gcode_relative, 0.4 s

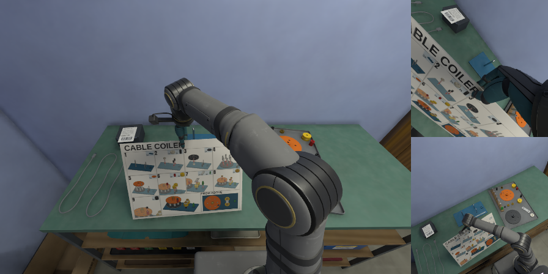R 441 228 258, -32 -2 -95, 94 7 -32, 0, tips 13 34 104, 18 44 105, 3 45 104. Base. Camera 23 158 675, 74 -1 -68, -2 -100 0

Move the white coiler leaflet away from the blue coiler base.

G91 G1 X-39.4 Y-2.4 Z15.9 A0.0 B-3.6 C0.0 S0.0
